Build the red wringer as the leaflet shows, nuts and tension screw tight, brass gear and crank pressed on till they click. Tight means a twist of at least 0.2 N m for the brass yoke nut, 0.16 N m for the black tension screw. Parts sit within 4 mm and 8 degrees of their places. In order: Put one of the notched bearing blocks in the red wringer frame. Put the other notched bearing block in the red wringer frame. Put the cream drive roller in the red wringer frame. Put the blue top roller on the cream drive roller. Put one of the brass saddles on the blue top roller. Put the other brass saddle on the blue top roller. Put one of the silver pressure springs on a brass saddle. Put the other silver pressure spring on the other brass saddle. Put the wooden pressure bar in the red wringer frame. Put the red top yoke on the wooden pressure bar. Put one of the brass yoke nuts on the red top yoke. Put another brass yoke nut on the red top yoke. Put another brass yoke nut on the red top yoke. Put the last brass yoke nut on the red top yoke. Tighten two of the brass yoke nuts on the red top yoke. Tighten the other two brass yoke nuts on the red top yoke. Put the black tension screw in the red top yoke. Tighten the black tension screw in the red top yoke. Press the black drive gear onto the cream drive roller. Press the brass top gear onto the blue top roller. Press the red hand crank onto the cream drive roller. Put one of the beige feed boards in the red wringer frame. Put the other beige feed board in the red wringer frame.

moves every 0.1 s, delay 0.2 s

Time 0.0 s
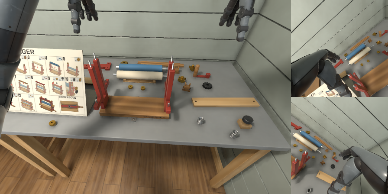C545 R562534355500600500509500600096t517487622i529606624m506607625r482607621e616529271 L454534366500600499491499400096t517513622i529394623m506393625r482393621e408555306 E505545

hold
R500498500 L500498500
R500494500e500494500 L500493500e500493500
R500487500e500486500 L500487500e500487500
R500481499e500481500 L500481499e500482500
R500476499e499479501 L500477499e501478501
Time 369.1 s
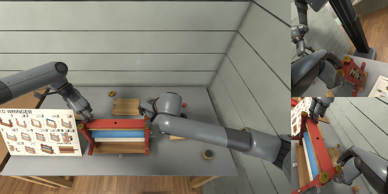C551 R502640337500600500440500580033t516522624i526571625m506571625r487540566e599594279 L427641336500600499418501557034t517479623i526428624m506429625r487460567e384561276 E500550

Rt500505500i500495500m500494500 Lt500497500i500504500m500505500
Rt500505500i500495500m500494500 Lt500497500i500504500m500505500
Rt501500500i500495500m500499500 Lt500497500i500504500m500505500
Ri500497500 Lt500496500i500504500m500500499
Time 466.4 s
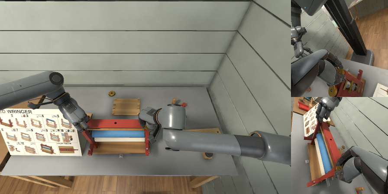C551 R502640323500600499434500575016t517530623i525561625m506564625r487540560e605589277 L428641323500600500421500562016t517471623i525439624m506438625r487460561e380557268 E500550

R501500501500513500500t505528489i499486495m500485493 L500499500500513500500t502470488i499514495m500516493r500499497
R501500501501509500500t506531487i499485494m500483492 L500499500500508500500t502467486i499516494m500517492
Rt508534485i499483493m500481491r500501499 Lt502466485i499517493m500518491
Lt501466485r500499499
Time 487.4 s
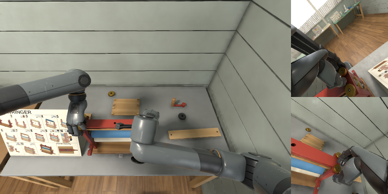C551 R503641324500600500526500597038t517520624i526574625m506574625r487540566e581610272 L428641323500600499502501600041t517480624i527420625m506426625r487460567e387562280 E500550

hold
L502500500
R501500500 L501500501
hold
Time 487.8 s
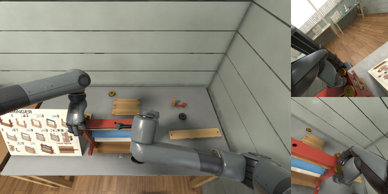C550 R503641324500600500526500597037t517520624i526573625m506574625r487540567e581610273 L428641323500600500501500600038t517480624i526426625m506426625r487460567e387563281 E500550

hold
hold
hold
R499500500 L501500500
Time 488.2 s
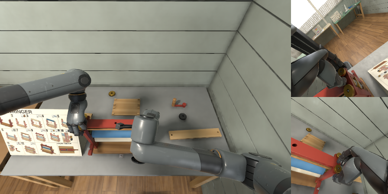C551 R503641324500600500526500597037t517520624i526573625m506574625r487540567e582610272 L429641323500600499501501600038t517480624i526426625m506426625r487460567e387563281 E500550

L501500500
hold
hold
hold
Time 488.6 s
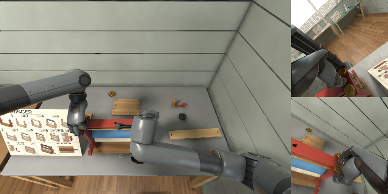C551 R503641324500600500526500597037t517520624i526573625m506574625r487540567e581610273 L429641323500600499501501600038t517480624i526426625m506426625r487460567e387563281 E500550

R500492500e500498505 L500492500
R501484500t500497500i500503500m500502500e500497507 L500484500
R506479499500503500500t500491500i501508500m500508500e501498504 L500475500
R513482498500506500500i501508500 L500467499500498500500
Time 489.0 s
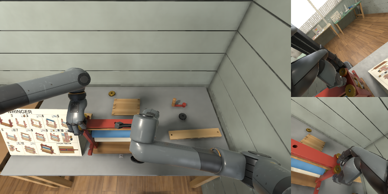C551 R503638324500600500526500597037t517520624i526573625m506574625r487540567e581609273 L429638324500600500501500600038t517480624i526426625m506426625r487460567e387562281 E500550

R526498495500511500500 L500458499500492500500e493476494
R538515494500516500500 L500453499500487500500
R543524493500518500500 L501449500500484500500
R543526493500518500500e521501472 L501448500499483500500
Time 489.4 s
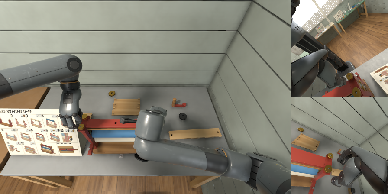C551 R514636322500600500541500591053t517512624i527581625m506582625r487540567e586610269 L429619323500600500491500600037t517480624i526426625m506426625r487460567e384551277 E500550

R543527493500518499500e520498473 L501448500499483499500
R543527493500518499500e517498473 L500449500499483499500
R542526493500518499500e515498474 L499449501499482500500
R543526493500519499500e513498475 L500448501500482500500
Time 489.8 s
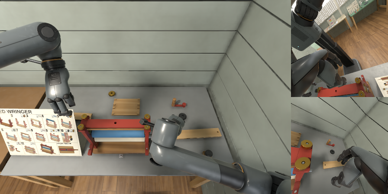C551 R530646320500600500562500579054t517511624i527582625m506582625r487540567e593610259 L429599323500600500468500595037t517480624i526426625m506426625r487460567e382544274 E500550

R543526493500519500500e512497476 L500448500500483499500
R543526493500518500500e510497478 L500448499499483499500
R543526493500518499500e508497479 L500448500499483500500
R543526493500518499500e506497481 L500449500499483500500
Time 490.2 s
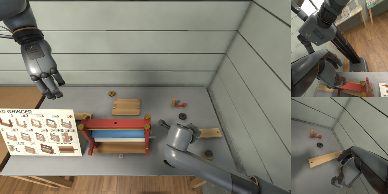C551 R549658317499600500582501558054t517511624i527582625m506582625r487540567e599609248 L429576324500600500444500583037t517480624i526426625m506426625r487460567e380535269 E500550

R543526493500518499500e505497483 L500451499500483500500
R542526493500518500500e504498486 L501454497500483500500
R542525493500518500500e502499488 L503463493499482499500
R541524494501517499500e501499490 L505472488500482499500
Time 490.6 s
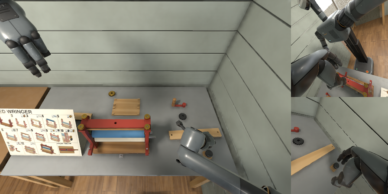C551 R568670314500600499594500533054t517511624i527582625m506582625r487540567e602608239 L429554323499600500425499566037t517480624i526426625m506426625r487460567e381529265 E500550

R535521494501515499500e500500493 L506480484500483500500
R529517494500513499500e499501496 L507486481500483500500
R521513496500510500500 L508490478500482499500
R515508498500506500500 L508494477500482499500
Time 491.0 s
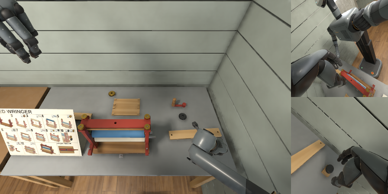C551 R586681312500600500600500506054t517511624i527582625m506582625r487540567e603607234 L432542316499600500408500540037t517480624i526426625m506426625r487460567e379523254 E500550

R507504499 L508498476500483500500
R502501500500501500500 L509499475500483500500
L508499477499482499500
L505500480500482499500
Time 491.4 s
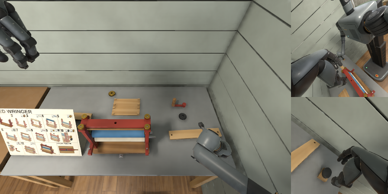C551 R590683311500600500600500500054t517511624i527582625m506582625r487540567e603607234 L435540307499600500401499517037t517480624i526426625m506426625r487460567e379521241 E500550

L502500484500483500500
L499500488500483500500
L496500493500483499500e508502473
L493500496500483499500e505506478
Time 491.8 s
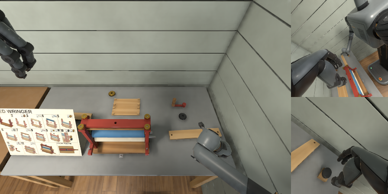C550 R590683311500600500600500500054t517511624i527582625m506582625r487540567e603607234 L437540299499600500401499486037t517480624i526426625m506426625r487460567e383518220 E500550

L489500500500482500500e504507483
L486500504500482500500e503507487
L482500509500483500500e501507492
L480500512500483500500e500505496
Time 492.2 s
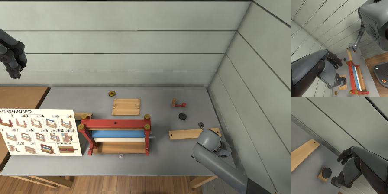C551 R590683311500600500600500500054t517511624i527582625m506582625r487540567e603607234 L433540298500600500407500463037t517480624i526426625m506426625r487460567e385520213 E500550

R500500500 L479500514500482500500e499506498
L478500516500482500500e499504499
L478500516500483500500e500501499
L479499514500484500500
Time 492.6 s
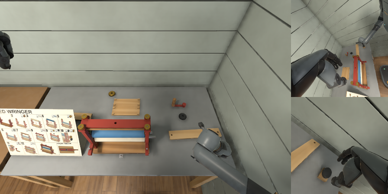C551 R590683311500600500600500500054t517511624i527582625m506582625r487540567e603607234 L423540304500600500423500436037t517480624i526426625m506426625r487460567e385523211 E500550

L482499512500486501500
L486500510500488501500
L490500508501491500500
L493500505501494500500
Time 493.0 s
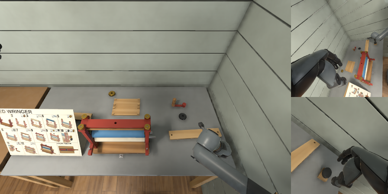C551 R590683311500600500600500500054t517511624i527582625m506582625r487540567e603607234 L415540310500600499439499421037t517480624i526426625m506426625r487460567e386522210 E500550

L496500502
hold
hold
hold
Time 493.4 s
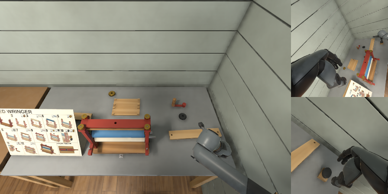C551 R590683311500600500600500500054t517511624i527582625m506582625r487540567e603607234 L413540311500600500443500418037t517480624i526426625m506426625r487460567e386521210 E500550

hold
hold
hold
R499500500
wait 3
R500506502
R500512504
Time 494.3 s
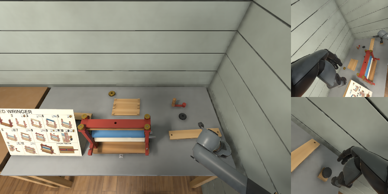C551 R590683311500600500600500500054t517511624i527582625m506582625r487540567e603607234 L413540311500600500443500418037t517480624i526426625m506426625r487460567e386521210 E500550

R499517506
R500520507 L500500501
R499520505
R499517503
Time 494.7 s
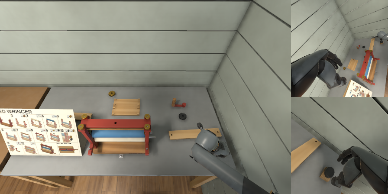C551 R590688313500600499600500500054t517511624i527582625m506582625r487540567e601609236 L413540311500600500443500418037t517480624i526426625m506426625r487460567e386521210 E500550

R500515501
R501514501
R500513500e498501505
R499511500
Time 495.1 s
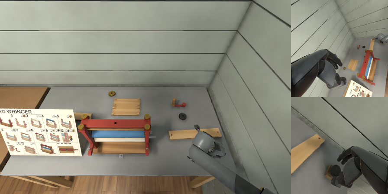C551 R590696314500600499600500500054t517511624i527582625m506582625r487540567e597611239 L413540312500600500443500418037t517480624i526426625m506426625r487460567e386521210 E500550

R501506500
R500502500
hold
Rt500504500i500497500m500497500
